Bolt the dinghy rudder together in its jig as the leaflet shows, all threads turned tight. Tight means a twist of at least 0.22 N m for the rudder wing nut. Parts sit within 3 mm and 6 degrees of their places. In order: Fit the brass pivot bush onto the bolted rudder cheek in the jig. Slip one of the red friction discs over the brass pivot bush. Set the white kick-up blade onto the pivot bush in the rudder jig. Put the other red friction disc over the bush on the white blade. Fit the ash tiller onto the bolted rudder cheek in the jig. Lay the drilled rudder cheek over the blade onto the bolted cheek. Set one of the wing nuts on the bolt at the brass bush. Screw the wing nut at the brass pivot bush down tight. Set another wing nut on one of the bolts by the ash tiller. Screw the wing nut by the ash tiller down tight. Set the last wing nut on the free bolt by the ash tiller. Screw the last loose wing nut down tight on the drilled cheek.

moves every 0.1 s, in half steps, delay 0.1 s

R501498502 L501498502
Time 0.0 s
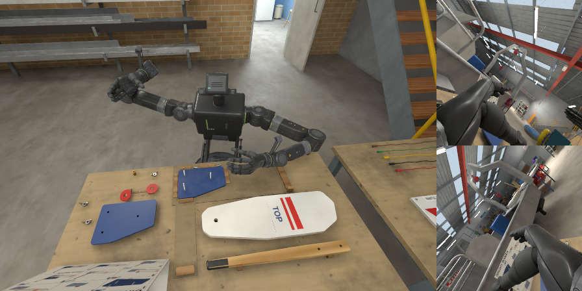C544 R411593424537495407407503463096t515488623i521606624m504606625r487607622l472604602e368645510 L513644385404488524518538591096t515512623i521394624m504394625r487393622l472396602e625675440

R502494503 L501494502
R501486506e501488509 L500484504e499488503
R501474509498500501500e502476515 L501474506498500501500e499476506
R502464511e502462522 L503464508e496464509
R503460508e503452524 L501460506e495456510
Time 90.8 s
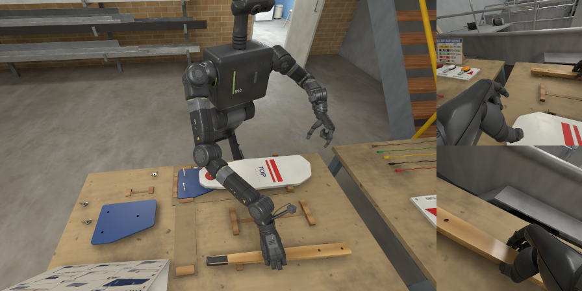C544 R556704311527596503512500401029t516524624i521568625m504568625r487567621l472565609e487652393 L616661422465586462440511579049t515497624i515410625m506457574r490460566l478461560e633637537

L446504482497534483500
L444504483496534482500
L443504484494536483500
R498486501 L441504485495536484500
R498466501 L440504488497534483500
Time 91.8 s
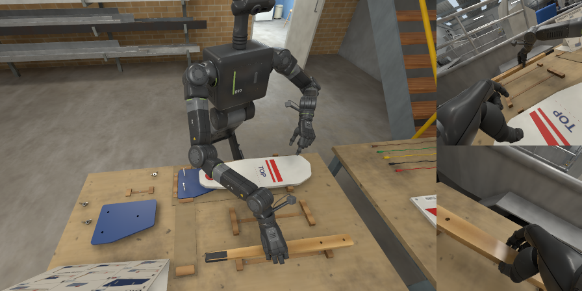C544 R554690315526596506523500403029t517524624i522568625m504567625r487566621l472564609e478652392 L586665415473593475504527596049t515497624i515410625m506457574r490460566l478461560e636644518

R473482533500460500500 L431504496497534483500
R475492532500460500500t500540483 L428504498497536483500
R478496533502462499500 L430504501495536484500
R475496532502462499500 L430504506495534484500
R476496534500462500500 L430504508495534484500
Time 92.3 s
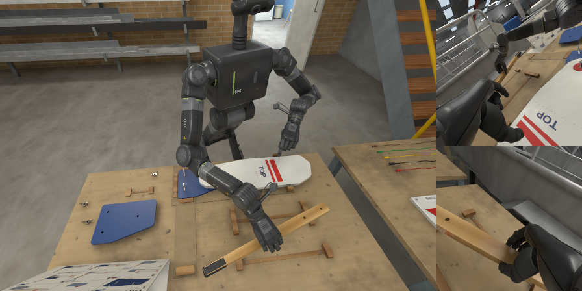C544 R548687324523596515555500416029t517524624i522568625m504567625r487566621l472564609e467652392 L569667414481596479538527588049t515497624i515410625m506457574r490460566l478461560e633650504

R476496534500462500500 L428506509496534482500
R478496533502462499500 L429506514496536482500
R476496534502462499500t499540483l501498500e471488495 L430506516497536483500
R476498534500462500500e474488495 L432504519497536483500
R477498535500462500500 L433504518497534483500
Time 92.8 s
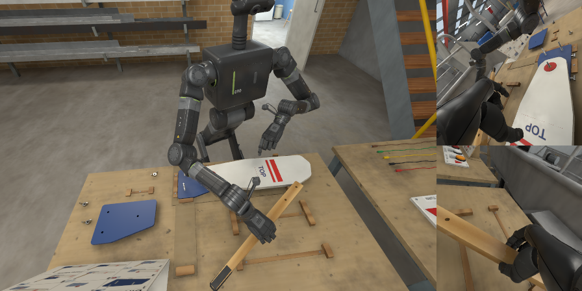C544 R541687332517596522580500439029t517524624i522568625m504567625r487566621l472565609e459649391 L551669417490597480567522571049t515497624i515410625m506457574r490460566l478461560e627654490

R479496534500462500500 L434504515495534484500
R479496534500462500500 L437506509495534484500
R479496534500462500500 L439506505497534483500
R479498534501462502500 L439506500497536483500
R479496534503462501500 L438506499497536483500
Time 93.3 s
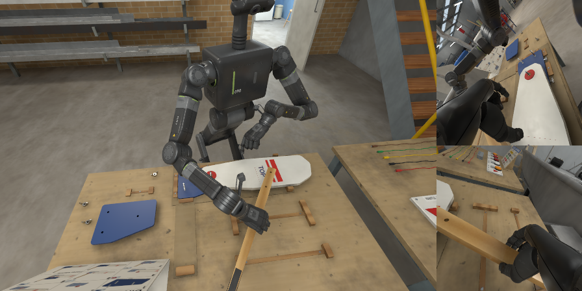C544 R535688341509596525595499470029t516524624i522568625m504567625r487566621l472565609e456648391 L535671419499598478588511546049t515497624i515410625m506457574r490460566l478461560e619655473

R479496534502462499500 L438504499497536483500
R479496534500462500500 L439504500495534484500
R479496534500464500500 L453516501497526488500
R480494536500464500500 L478536502499514494500
R486496530500470500500t498540483r501495499 L497550502
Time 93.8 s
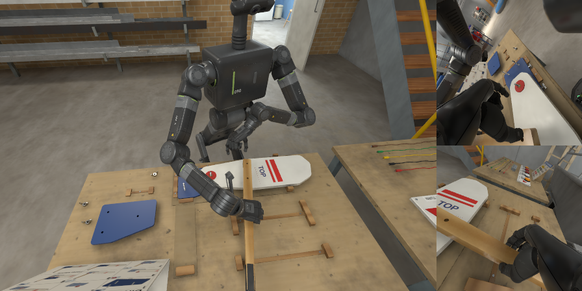C544 R529688349500596527600499503029t516524624i522568625m504567625r487566621l472565609e454646390 L521674418506597475598499520049t515497624i515410625m506457574r490460566l478461560e609654460

R493496516 L503552505
L502546503
R501496502501500502500 L501540502
L501528502
R501496502
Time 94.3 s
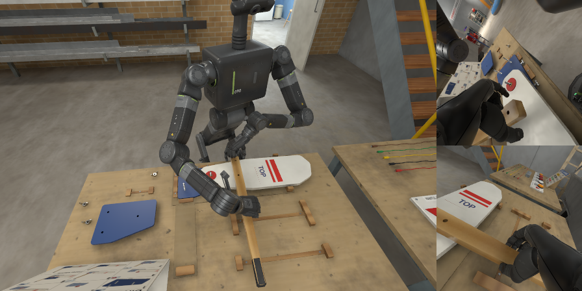C544 R528688352496596527599500514029t515524624i521568625m504567625r488567622l472565609e455646390 L521687418505597475598500519049t515497624i515410625m506457574r490460566l478461560e610657465

L501500502
hold
hold
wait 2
R503496505 L499496506
hold
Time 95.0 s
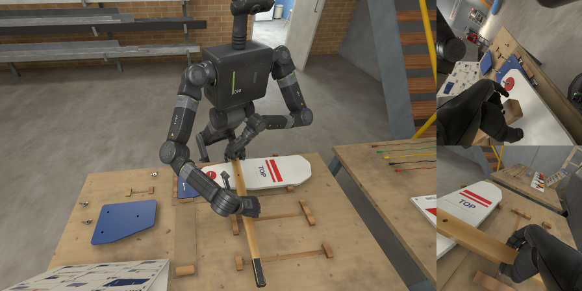C544 R528688352496596528599500513029t515524624i521568625m504567625r488567622l472565609e455646390 L521687418505597475598500519049t515497624i515410625m506457574r490460566l478461560e610657465

hold
L501498502
hold
Lt500497500i500503500
R503494498497500499500 L502498499t500492500i500508500
R504494495 L502498499498500501500t500488500i500512500
R502496496497498499500 L502498499t500489500i500512500
Lt500490500i500512500
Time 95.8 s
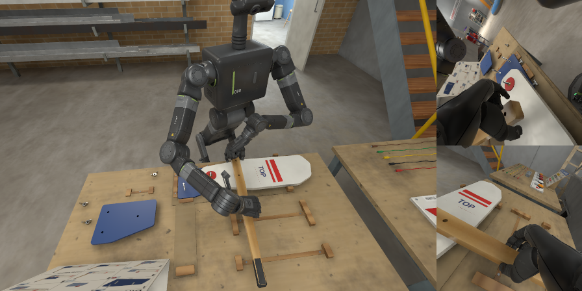C544 R528688352497596526599500513029t515524624i521568625m504567625r488567622l472565609e455646389 L520687417505597475598500519035t515488624i515419625m506457574r490460566l478461560e610657465

R501496502 Lt500491500i500512500
Lt500491500i500505500
Lt500502500i500501500
Lt501486497i502517496m500500499r500500498l500500498 B499498500
Lt503471491i505533488m500500497r500500497l501500497 B495491500
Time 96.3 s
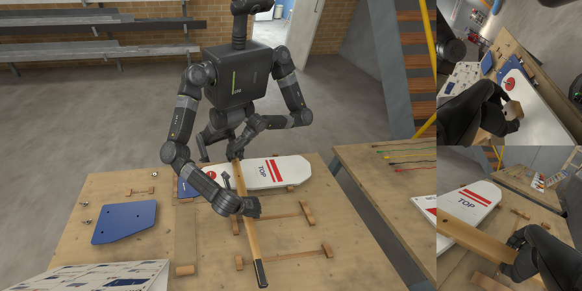C544 R528688351497596526599500514029t515524624i521568625m504567626r488567622l472565609e455646389 L521687417505597474598500519023t515481625i515428626m506457574r490460566l478461560e610657465

Lt505460485i507540482m500500497r500500497 B490479501
Lm500500497r500500497l501499497 B485467501
Lt505459484i507541481m500500497r500500497 B480458501
Lm500500497r500500497l501500498 B476450501
Lt505460484i507541481m500500497r500500497l500500498 B474445501
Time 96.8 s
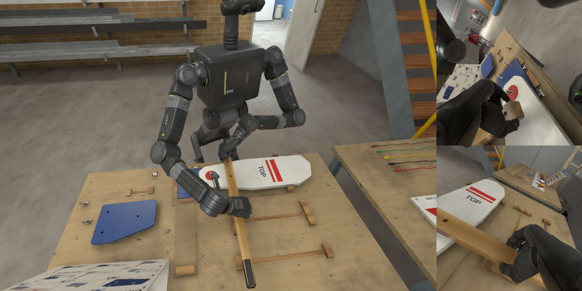C544 R512688351496597526599500514029t515524624i521568625m504567626r488567622l472565609e435646388 L504687417504597474598501519020t514478624i515430625m506457569r490460561l479460556e590657465

Lt505462485i507539482m500500497l500500498 B473443501
Lt504464487i506538484m500500497r500499497l500500498 B473444502
Lt504465488i506537485m500500497l500499498 B474446502
Lt504466488i505536486r500499498l500499498 B477451501
Lt504467488i505535486m500499498 B481459501
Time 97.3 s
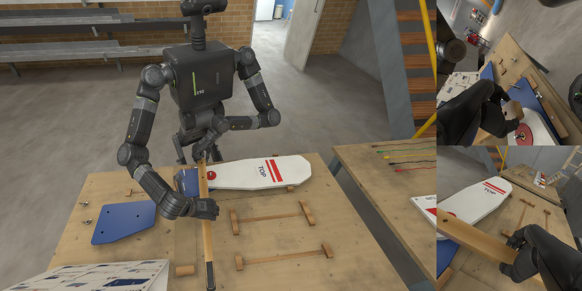C544 R480688349497596526599499515029t515524624i521568625m504567626r488567622l472565609e405646386 L472687415505597475598500520020t514478624i515430625m506456564r490459558l479459552e559657464

Lt504469489i505533487r500499499l500499499 B485468501
Lt503470490i504532487m500499499 B490480501
Li504532488r499499499
Li505531488r499499499
hold
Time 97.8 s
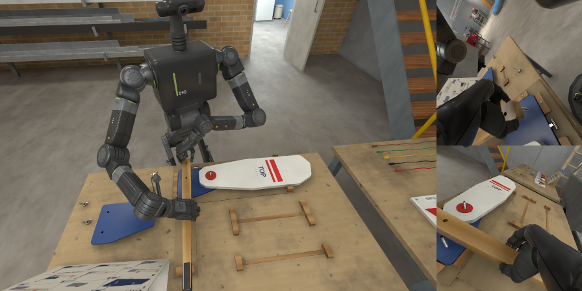C544 R467688349497597526599499515029t515524624i521568625m504567626r488567622l472565609e395646386 L459687415505597474598500520021t514479624i514431625m506455563r490458556l478458551e549657464

Lt504470491i505530489r500499500
hold
Li505531489
hold
hold
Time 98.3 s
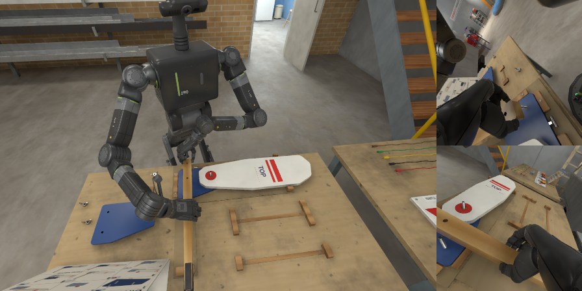C544 R468688349496596526599500515029t515524624i521568625m504567626r488567622l472565609e395646386 L459687414505597475598500520021t514479624i514431625m506455563r490457556l478458551e549657463

hold
hold
hold
R497496502 L497498502t504469490i505531488
R494496501 L494498501
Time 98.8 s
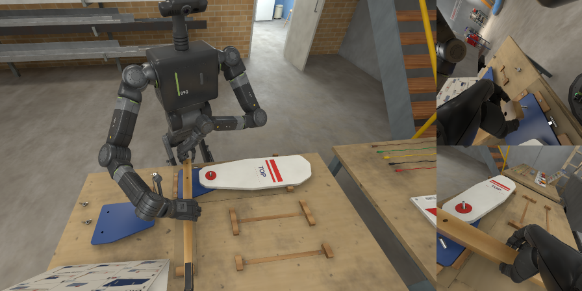C544 R468688349496596526599500515029t515524624i521568625m504567626r488567622l472565609e395646386 L460687415505597474598500520021t514479624i515431626m506455563r490457556l478458551e549657463

R491496501 L489498502t504468489i504533487
R490496499 L489500505t503462486i502538483
R490496499 L489500505t503460484i503540481
R488496500 L489500502
R488496500 L489498502t505462485i506538482
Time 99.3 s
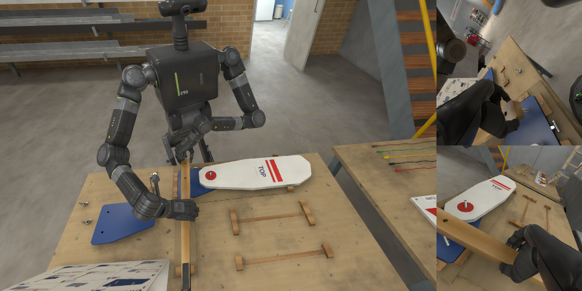C544 R465688348496596526599499515029t515524624i522568625m504567626r488567622l472565609e393646386 L457687414505597474598500520021t515479624i516431625m506455563r490457556l478458551e546658462

R488498500501500502500 L489498502t505463486i506538483
R491498501 L491500501501500502500t505464487i505536484
R494500501 L494502501t506466488i506535486
R497502502 L497504502t505467489i505533487
R498506501 L498508504t504468489
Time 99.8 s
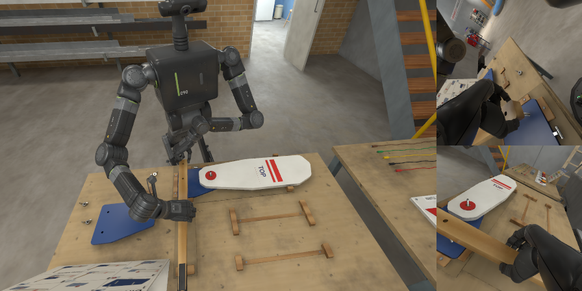C544 R463689348496596527599500515029t515524624i522568625m504567626r488567622l472565609e392646387 L454688414504597475598501520021t515479624i515431625m506455563r490457556l478458551e544659462

R501508502 L499510503t505468490i506532488
R501508502 L501510502t505469490i505531488
R501508502 L501510502t505470491i505530489
R501508502 L502510503t504471491
R501506502 L500510504t504462486i496538482
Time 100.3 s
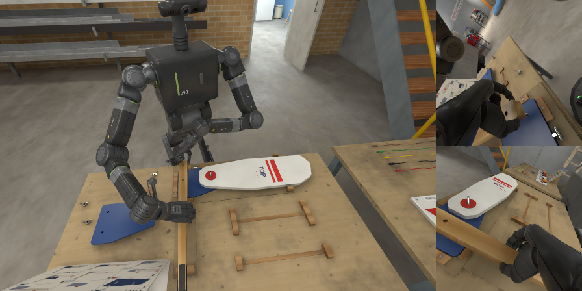C544 R463692348496596526599500515029t515524624i522568625m504567626r488567622l472565609e392647387 L454691414504597475598501520021t514479624i518431626m506455563r490457556l478458551e544659463

R499508503t500540483m500487495r501495499 L503510501t509461485i508537483
R500508504 L503510501t509464487i507535485
R502508503 L501510502t508465488i505534486
R502508503 L501510502t508466489i505533487
R499508503 L503510501t508467489i505532487
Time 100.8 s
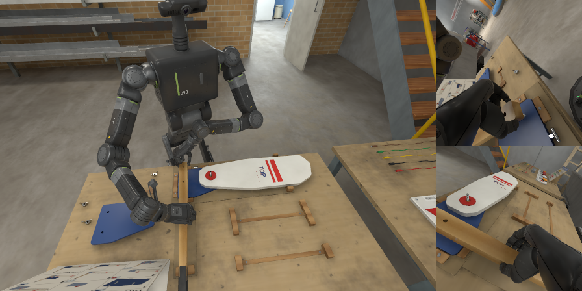C544 R463695348496596527599500515029t515524624i521568625m503567625r488567622l472565609e393647388 L454694414504597475598501519021t513479624i516431625m506455563r490457556l478458551e544660464

R499508503 L501510502
R501506502 L499510503t506464487i502535484
R503506501 L500510504t506460484i502539481
R501506502 L502510503t506459484i503540481
R501508502 L503510501t509460485i507538483
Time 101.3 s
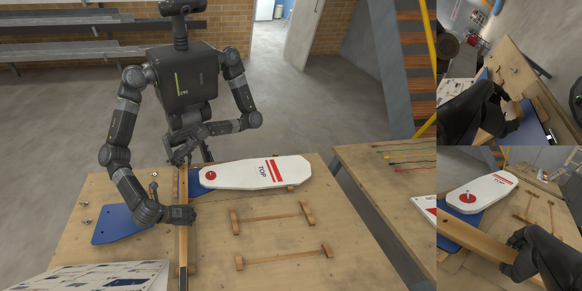C544 R463698348496596527599500515029t515524624i521568625m503567625r488567622l472565609e394648388 L454697414504597475598501519021t513479624i515431625m506455563r490457556l478458551e544660465

R499508503 L501510502t509462486i506536484
R499508503 L501510502t509464487i506535486
R499508503 L501510502t509465488i505533487
R501508502 L501510502t509466489i505532488
R501508502 L503510501t509467489i505531488
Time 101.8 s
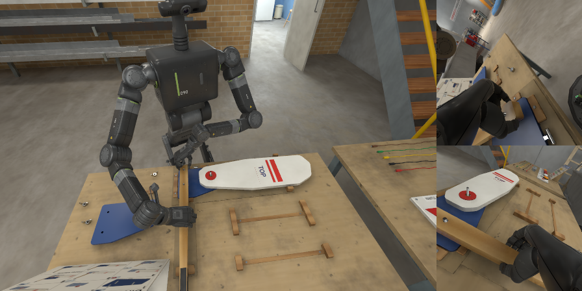C544 R463701348496596527599500515029t515524624i521568625m503567625r488567622l472565609e394649389 L454700414504597475598501519021t515479624i517431626m506455563r490457556l478458551e544661466

R501508502 L501510502
R501508502 L501510502
R499508503 L501510502t508469490i505529489
R499508503 L501510502i505529490
R499508503 L501510502t508470491i505528490
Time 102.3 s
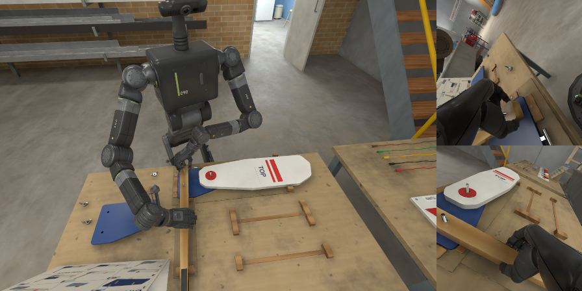C544 R463704348496596527599500515029t515524624i521568625m503567625r488567622l472565609e395649389 L454703414504597475598501519021t514480624i514431625m506455563r490457556l478458551e544661467

R502508503 L501510502
R501504502 L503506501
L501502502
Lt508469490i504530489
Lt509467489i505531488
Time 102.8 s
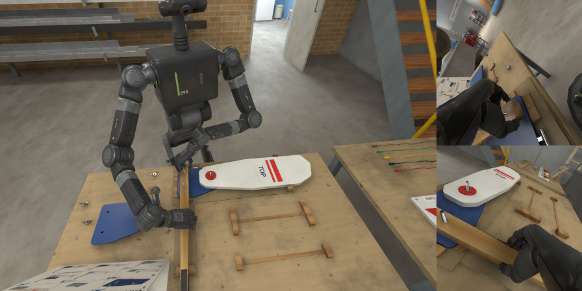C544 R463706348496596526599500515029t515524624i521568625m503567625r488567622l472565609e396650389 L454705414504597475598501519021t514479624i515431625m506455563r490457556l478458551e543662467

hold
R501496502
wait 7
R501498502t500529490i499484495m501491496r500496499l500498500 Lt506476494i503523493
Rt500509498i500495499m500497499r500499500l500499500 Lt502493499i501507499
Rt500499500i500501500m500501500r500501500l500501500 Lt500501500i500499500
Rt500499500i500502500m500501500r500502500l500502500 Lt500501500
Rt500499500i500502500m500502500r500502500l500503500 Lt501502500i500498500
Rt500499500i500502500m500503500r500503500l500503500 Li500498500
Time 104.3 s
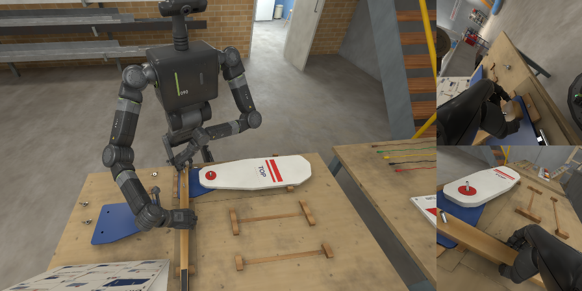C544 R463706348496596527599500515034t515521625i521570625m503569625r488569622l472567610e396650389 L454705414504597475598501520025t514482624i516428626m506455563r490457556l478458551e543662467

Rt500494499i500506500m500506500r500506500l500508500 Lt501505500i500494500m500501502r500501502l500501501
Rt500491500i500511500m500511500r500511500l500513500 Lt500509500i499489500m500501506l501502503
Rt500489500i500514500m500513500r500513500l500514500 Li500490500m500502507r500502506l501503504
Rt500493500i500509500r500510499l501509500 Lm500501507r500501504l501501505
Ri500503500l501505500 Li500498500m500500505
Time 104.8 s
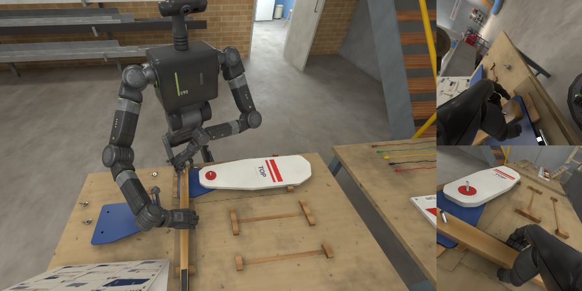C544 R463706348496596527599500515059t515510624i521584626m503583625r488583622l472583610e396650389 L454705414504597475598501520038t515491624i516417626m506457570r490459561l479461555e543662467

Rl500503500 Lm500499504r500500502l500500502
Lr500500502l500500502
Rm501500500 Lr500500502
R501492502 L501492502t500499500r500500502l500500502
R501472502 L501470502r500500502
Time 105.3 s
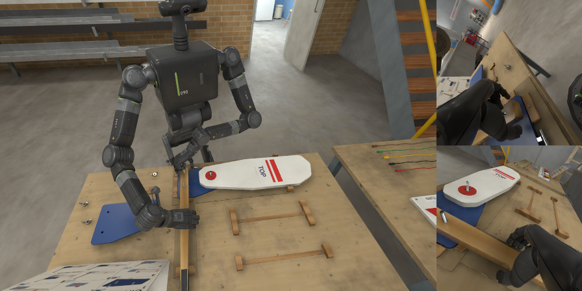C544 R463705348496596527599500515060t515509624i521584626m504585625r488585621l472587610e396650389 L454705414504597475598501520040t515491624i515416626m506456574r490459564l478461559e543662467

R501450502500502500500 L504448500500498500500
R500430500498510501500 L513434494501490502500
R503422498498520501500 L526434489503482505500
R503432493498530501500 L542442481503472508500
R507454493500536500500 L553456476504466510500
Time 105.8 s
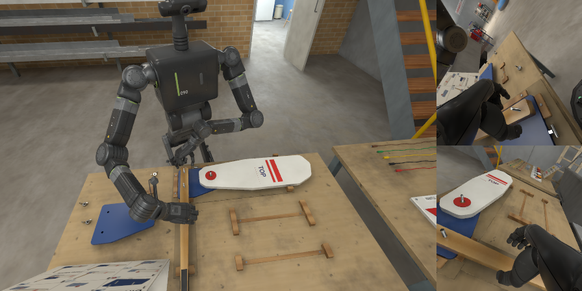C544 R463690347499597526600501502061t515509624i521584626m504585625r488585621l472587610e389647389 L459690412504597477595504531039t515491624i515416626m506456574r490459565l478461560e547660466

R507474493500538500500r499500500 L557470474505464508500
R504486495497538499500 L557480474505464508500
R502494496497540499500 L554486473504462510500
R502496496498540501500 L553492476504462510500
R504496495498540501500t500501500 L552496477504462510500
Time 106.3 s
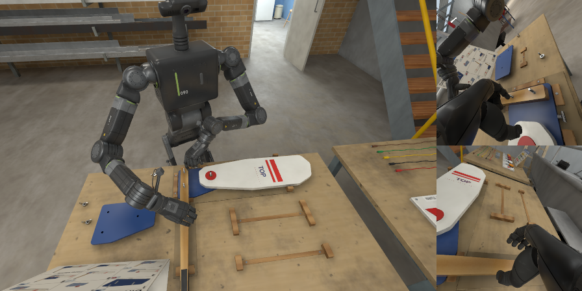C544 R464686345507597524595501468061t515509624i521584626m504585625r487585621l472587610e383648393 L473685405502598482579509561039t515491624i515416626m506456574r490459565l478461560e551660473

R504496495497540502500 L555498475505462508500
R505498497497538502500 L554498473505464508500
R504498495498540501500 L557500474504462510500
R506498494498540501500 L557500474504462510500
R507498496498540501500 L555498475504462510500
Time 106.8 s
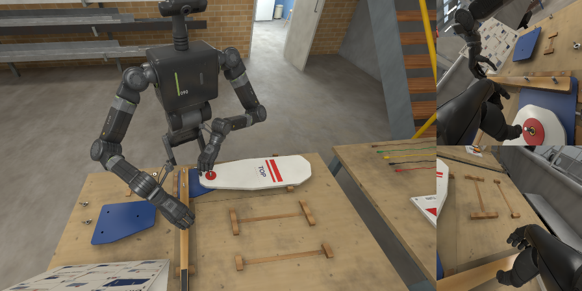C544 R465686343514597518577501436060t515509624i521584626m504585625r487585621l472587610e380651398 L487685398499599487553512584039t515491624i515416626m506456574r490459565l478461560e552662480

R507498496497540502500 L557498474504462510500
R504498495497540502500 L556500477505464508500
R506498494498538501500 L557498474505464508500
R507498496498536501500 L557498474504462510500
R503498498498522501500 L557498474505462511500
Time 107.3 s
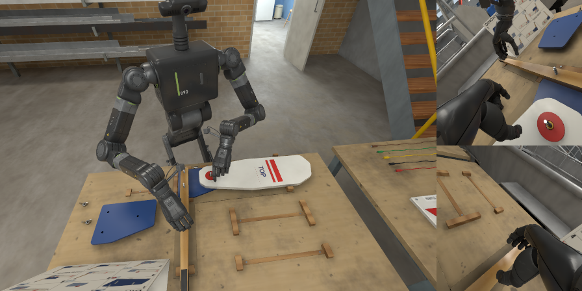C544 R467686341518598511551500414060t515509624i521584626m504585625r487585621l472587610e383656402 L501685391494599490521511597039t515491624i515416626m506456574r490459565l478461560e551663483

L555500475504462510500
L555498475504462510500
R501500502500500500500 L555498475505462508500
L555498475505464508500
L557498474504462510500
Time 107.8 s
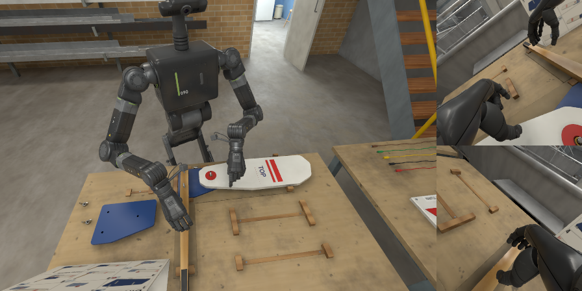C544 R467686341518598510547500412060t515509624i521584626m504585625r487585621l472587610e384656403 L516685385488599491486507599039t515491624i515416626m506456574r490459565l478461560e549664482

L555500475504462510500
L555500475505462508500
L555498475505464508500
L550498478503466508500
L530498488503480505500
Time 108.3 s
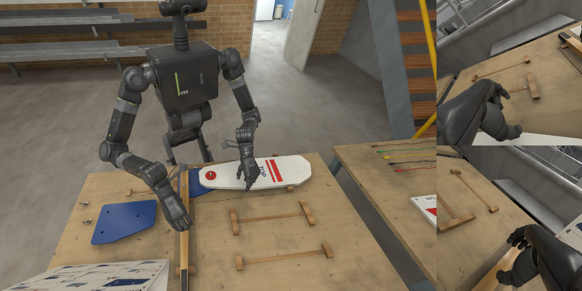C544 R467686341518598510548500412060t515509624i521584626m504585625r487585621l472587610e384656403 L529685378482598490455501589039t515491624i515416626m506456574r490459565l478461560e546665477

L511498498501492502500
hold
hold
hold
Rt500497501i499504501m500493498r500498500
Rt500490501i497511501m500478488r501484495l501492500
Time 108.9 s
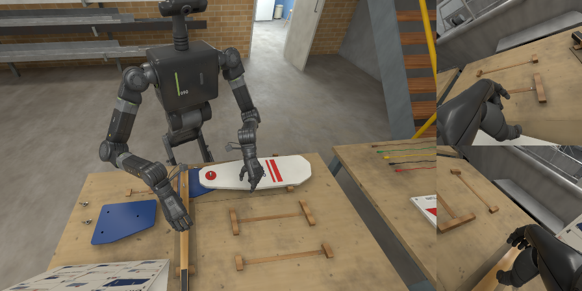C544 R467686341518598510548500412060t515509624i521584626m504584625r487585621l472587610e384656403 L531685378482598490451500587039t515491624i515416626m506456574r490459565l478461560e545665477

Rt500484500i495517499m501462467r502461475l504469493
Rt500483498i495516497m502468460r502460456l507453470
Rt500488498m502483467r504476454l505465455
Rm501497481l503486461
Rm500499491l500499482
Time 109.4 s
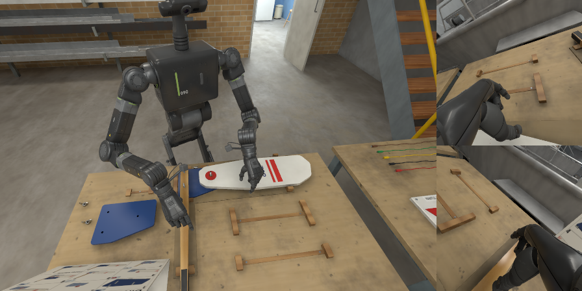C544 R467686341518598510548500412070t515489623i515605624m506544581r490540573l479538573e384656403 L531685378482598490452500588039t515491624i515416626m506456574r490459565l478461560e546665477

Rm500500496r500500496l501500496
Rl501500498
Rm500500499 B499498498
Rl500500498 B496490489
B491478477
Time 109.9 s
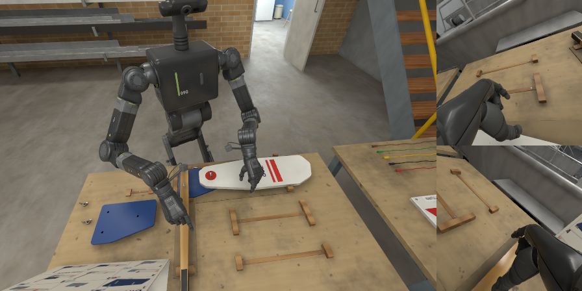C544 R466686341518598510547500412072t515488623i515605624m506544575r490540566l479538562e381656403 L530685377482598490452500588039t515491624i515416626m506456574r490459565l478461560e544665476

Rl500500499 B485465464
B480455454
Rl500501499 B476448446
B474444442
B474443440
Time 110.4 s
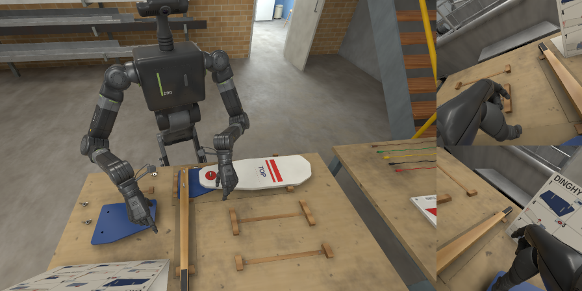C544 R422686341519598507533500406071t515488623i515605624m506543574r490540566l479539560e345656417 L490685367481598493466500594039t515491624i515416626m506456574r490459565l478461560e517665461

B475446443
B478451448
B481458456
B486469467
B492481480
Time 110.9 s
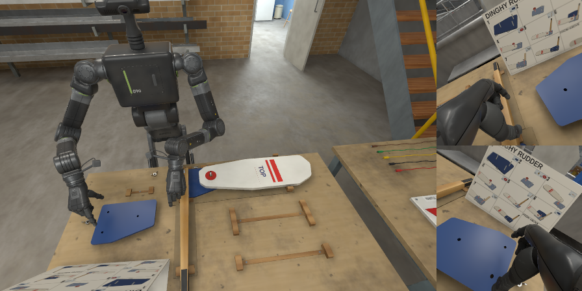C544 R369686350521598503515500401071t515488623i515605624m506543574r490540566l479539560e311656437 L441685363480598497484500599039t515491624i515416626m506456574r490459565l478461560e488665451

hold
hold
hold
L499500498
hold
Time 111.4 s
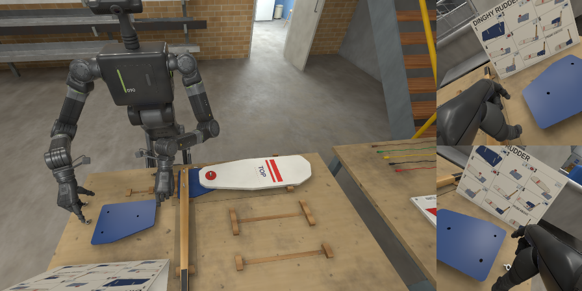C544 R365686352520598503513500401071t515488623i515605624m506543574r490540566l479539560e308656439 L437686363479598497486500599039t515491624i515416626m506456574r490459565l478461560e486665450

hold
hold
hold
hold
hold
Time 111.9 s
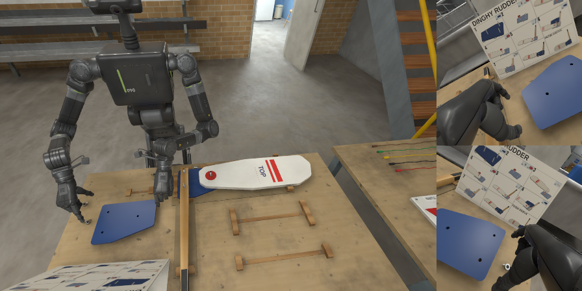C544 R364686352521598503513500401071t515488623i515605624m506543574r490540566l479539560e308656439 L436685363480598497486500599039t515491624i515416626m506456574r490459565l478461560e486665450

hold
hold
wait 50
R502500499i500498501 L500500500i500499500
R502512492t500506502i500488502 L497514492t500495500i500504500
R502526485t500511502i500483502 L494528483500502500500
